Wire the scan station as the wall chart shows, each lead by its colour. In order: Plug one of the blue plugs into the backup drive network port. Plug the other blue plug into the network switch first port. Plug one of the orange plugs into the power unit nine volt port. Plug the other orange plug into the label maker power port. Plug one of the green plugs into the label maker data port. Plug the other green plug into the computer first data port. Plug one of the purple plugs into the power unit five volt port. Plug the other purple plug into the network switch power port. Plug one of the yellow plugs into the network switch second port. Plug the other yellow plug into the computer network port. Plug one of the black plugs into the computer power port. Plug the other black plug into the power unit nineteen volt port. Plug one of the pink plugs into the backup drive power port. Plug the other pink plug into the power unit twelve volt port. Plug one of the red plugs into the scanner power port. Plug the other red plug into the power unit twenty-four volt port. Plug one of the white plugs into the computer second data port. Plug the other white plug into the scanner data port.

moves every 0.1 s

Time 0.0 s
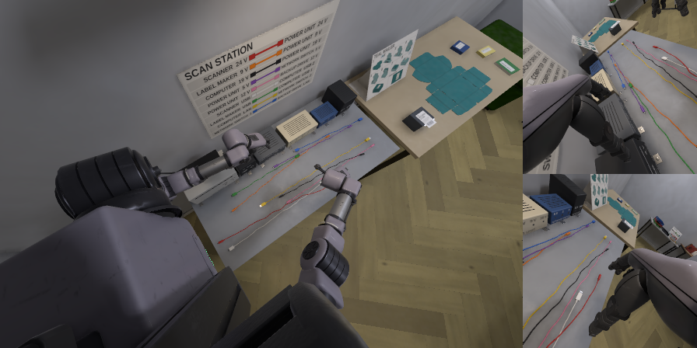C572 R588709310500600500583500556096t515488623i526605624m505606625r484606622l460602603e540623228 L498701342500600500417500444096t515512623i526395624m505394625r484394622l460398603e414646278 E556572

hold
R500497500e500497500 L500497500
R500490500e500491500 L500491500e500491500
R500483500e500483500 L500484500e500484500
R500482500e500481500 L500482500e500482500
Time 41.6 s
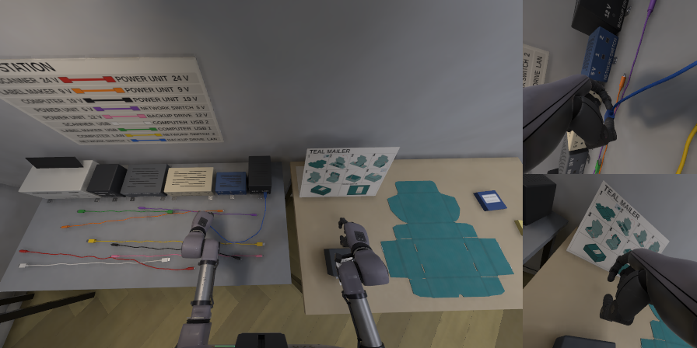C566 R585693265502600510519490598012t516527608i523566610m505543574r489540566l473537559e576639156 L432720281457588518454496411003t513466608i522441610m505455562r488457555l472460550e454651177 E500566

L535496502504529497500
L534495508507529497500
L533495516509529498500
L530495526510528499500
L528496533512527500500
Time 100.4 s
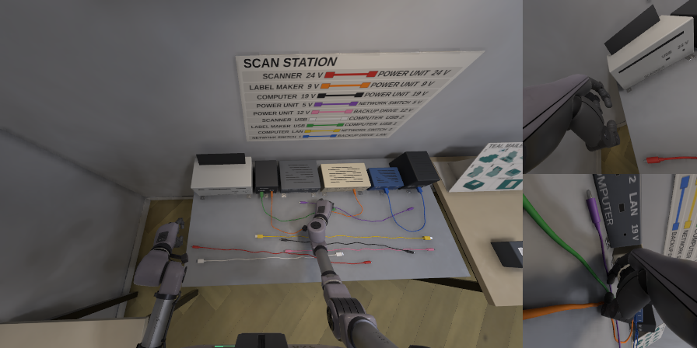C566 R589734300567573514495485599005t515532608i522559609m505544574r489540566l473538560e561655204 L418693265498600510519510402013t516473608i523434609m505457574r489460566l473462559e427639156 E500566

Rt501503500i500495500
Rt500503500i499495500
Rt500504500i499496500
Rt500504500i499496500
Rt501504500i500496500
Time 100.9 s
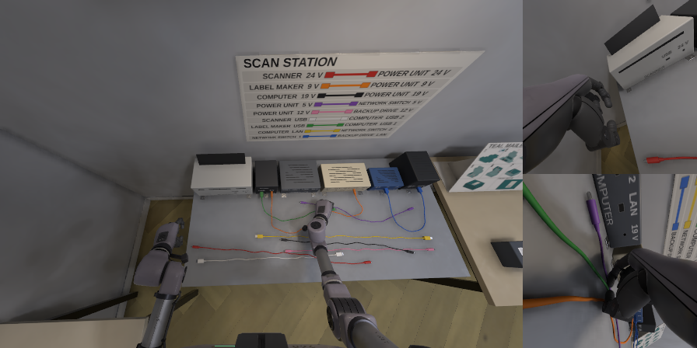C566 R589734300567573514495485599000t515536608i521553609m505544574r489540566l473538560e561655204 L418693265498600510519510402013t516473608i523434609m505457574r489460566l473462559e427639156 E500566

Rt500504500i499496500
Rt500505500i499496500
Rt500505499i499496499
Rt501505497i500496498
Rt502515491i499487491m500500497r500500498l500500498
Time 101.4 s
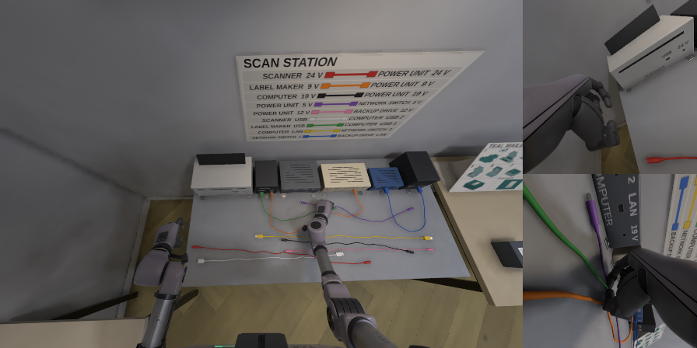C566 R589734300566573514495485599000t515538610i521551610m505544574r489540566l473538560e561655204 L418693265498600510519510402013t516473608i523434609m505457574r489460566l473462559e427639156 E500566

Rt504523484i498479483r500500497
Rt505526482i498477481m500500497r500500497l500500497
Rm500500497r500500497
Rm500500497r500500497l500500498
Rm500500497r500500497l500500498
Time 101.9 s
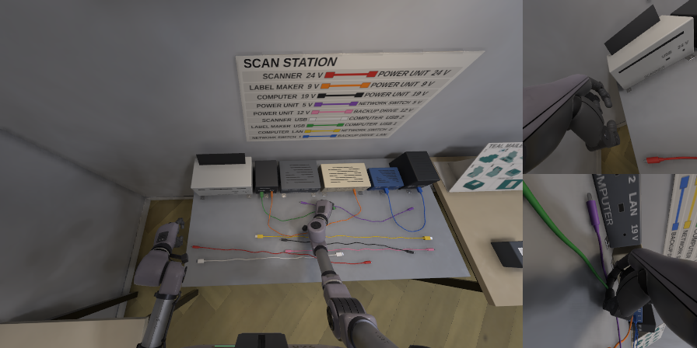C566 R589734300567573514495485599000t515539609i521551609m505544569r489540561l473538556e561655204 L418693265498600510519510402013t516473608i523434609m505457574r489460566l473462559e427639156 E500566

Rm500500497r500500497l500500498
Rm500500497r500501497l500500498
R501501499
R501494498t503517488i499486488m500500501r500500501l500501500
R501485498t501501497i500502497m500500505r500499505l500500503
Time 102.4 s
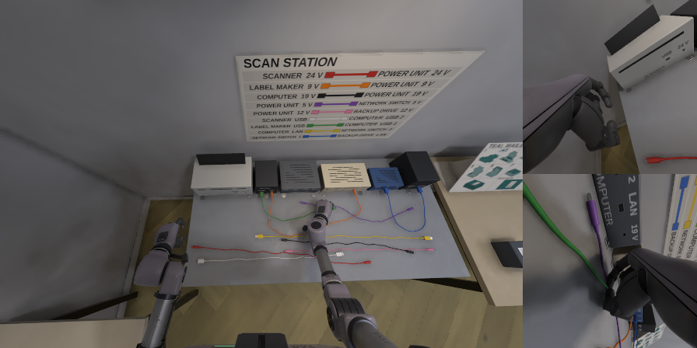C566 R589733300566573514495485599000t515539609i521551609m505544566r488541558l473538554e561655203 L418693265498600510519510402013t516473608i523434609m505457574r489460566l473462559e427639156 E500566

R500476499t500489501i501514500m500499507r500499508l500499505
R500472501t500487500i502516501m500500506l500499505
R500475501t500487501i501514502l500500503
R500482499t500495500i501505501
R500490499m500500501
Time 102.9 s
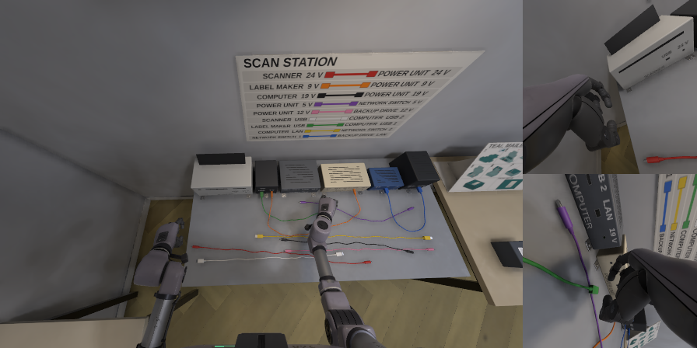C566 R590722300566573514495485599015t516525609i523568610m505543574r489540566l473537560e559654196 L418693265498600510519510402013t516473608i523434609m505457574r489460566l473462559e427639156 E500566

Rt500501500i500499500
Ri500499500
hold
hold
R504500503500494500500
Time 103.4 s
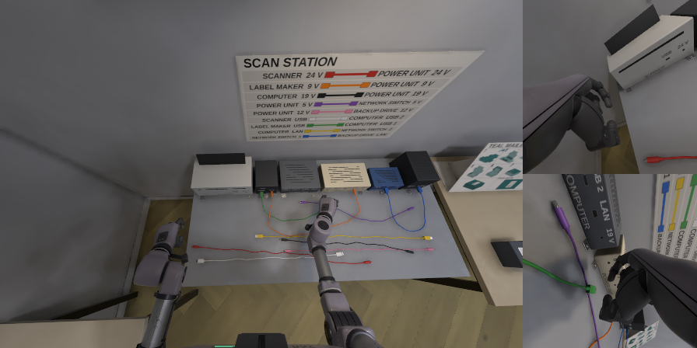C566 R589721299567573515494485599014t516526609i523567610m505543574r489540566l473537560e558654196 L418693265498600510519510402013t516473608i523434609m505457574r489460566l473462559e427639156 E500566

R507499506500489500500
R512499508500484500500
R512499509500482500500 L500500500
R511499508500484500500
R509499505500488501500
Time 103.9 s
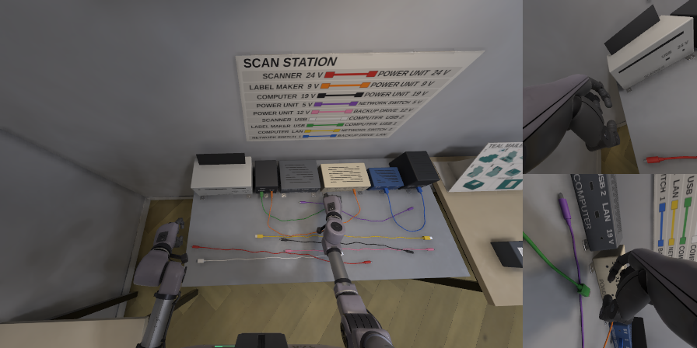C566 R594720304561573530470486594014t516526609i523567610m505543574r489540566l473537560e569654194 L418693265498600510519510402013t516473608i523434609m505457574r489460566l473462559e427639156 E500566

R504500503500493501500
hold
hold
hold
hold
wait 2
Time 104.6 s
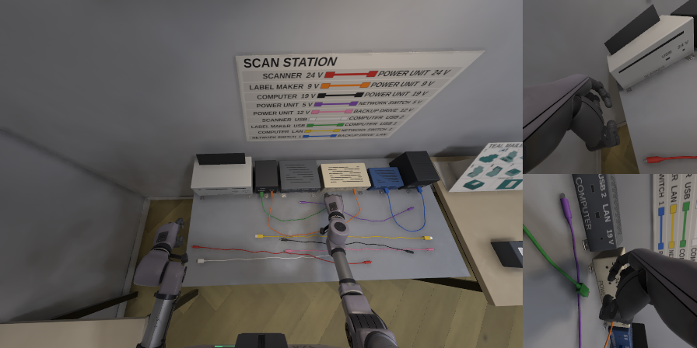C566 R595720305559573534465485592014t516526609i523567610m505543574r489540566l473537560e572653195 L418693265498600510519510402013t516473608i523434609m505457574r489460566l473462559e427639156 E500566

R495506499500501500500t500502500i500496500
R489513497t500504500i500495500
R485520496500502500500i500495500
R485523496t500503500i500496500
R489522497500501500500t500502500
